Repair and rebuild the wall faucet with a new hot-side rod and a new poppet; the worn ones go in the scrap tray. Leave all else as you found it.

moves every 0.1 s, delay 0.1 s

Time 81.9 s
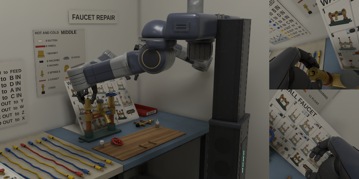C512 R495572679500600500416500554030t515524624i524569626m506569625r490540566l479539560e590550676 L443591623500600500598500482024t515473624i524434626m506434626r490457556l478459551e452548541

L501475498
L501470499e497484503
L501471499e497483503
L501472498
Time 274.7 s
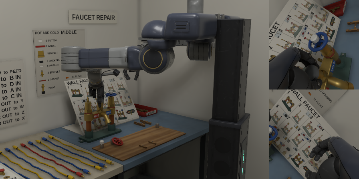C512 R495572679500600500412500547030t515524624i524569625m507569625r490540566l478539560e597520677 L456598637500600499498499400021t515471624i524435625m506435625r490459558l479459552e447531534

L501499499501513500500
Lr500499499l500500499
hold
hold
L501499499500499500500t500489497i499506498m500505498
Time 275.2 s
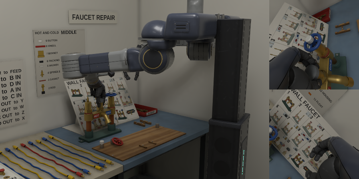C512 R495572679500600500412500547030t515524624i524569625m507569625r490540566l478539560e597520677 L456598637500600500481500402021t515471624i524435625m506435625r490458556l478459551e447537534

L500499499500496500500t501500500i500501500m500501500l500500501
L500499499500486500500t500501500i500498500m500498500
L501499498500474500500t500502500i500497500m500497500
L501499498500469500500t500502500i500496500m500496500r500501500
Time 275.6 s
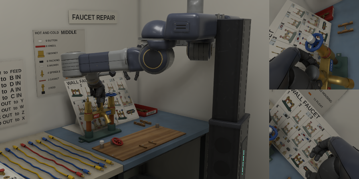C512 R495572679500600500412500547030t515524624i524569625m507569625r490540566l478539560e597520677 L456598637500600500491500400025t515473625i524434626m506434625r490458556l478459551e447535534

L501500498500467500500t501504500i500496500m500496500r500501502l501500501
L501500499500465500500m500498500r500503503l501501504
L501499499500465500500t500502500r500501506l501502505
L500499499500460500500r500501504e509498526
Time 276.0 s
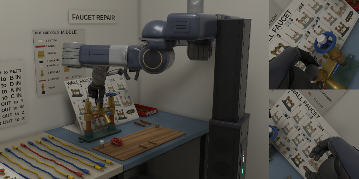C512 R495572679500600500412500547030t515524624i524569625m507569625r490540566l478539560e597520677 L456598637500600500544500410033t515477624i524429625m506429625r490460559l478459554e448527539

L500499499500452500500r500501503e515500537
L501499500500447501500r500500502l500500502e521502544
L501500499500445501500r500500502
L501500499500445500500r500500502l500500502e531509546
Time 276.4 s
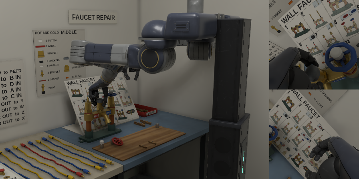C512 R495572679500600500412500547030t515524624i524569625m507569625r490540566l478539560e597520677 L456598637500600500588500453033t515477625i524429625m506429625r490461563l478461557e453527551

L502500498500445499500r500500502
L502500497499457500500
L502501497499479500500r500499501
hold
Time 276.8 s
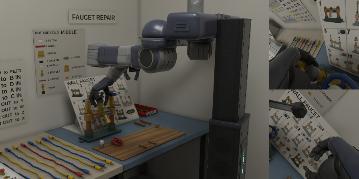C512 R495572679500600500412500547030t515524624i524569625m507569625r490540566l478539560e597520677 L456598637499600500596501529033t515477625i524429625m506429625r490460565l478461559e467532569

hold
hold
L501499499500499500500t500495500i500505500m500504500
L501499499
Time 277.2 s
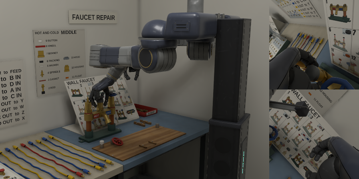C512 R495572678500600500411500547030t515524624i524569625m507569625r490540566l478539560e597520677 L456598637500600500595500530033t515477625i524429625m506429625r490460566l478461559e467532569

L501500499500501500500t500495500i500505500m500504500
L500500498500502500500t500495500i500506500m500504500
Lt500499500i500501500m501500500
L500499498500503499500t501491498i499504499m500503499r500500499
